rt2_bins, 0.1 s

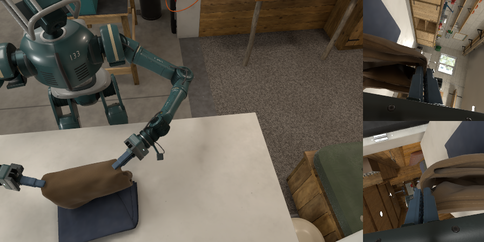R 554 -122 225, 38 89 -25, -11 -22 -97, 4. L 556 128 216, 45 -87 -20, 10 -17 98, 4. Base. Camera 1024 226 1086, -55 17 -82, 29 96 0

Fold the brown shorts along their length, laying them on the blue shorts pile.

0 132 128 125 128 128 128 255 132 128 125 128 128 128 255 128 128 128
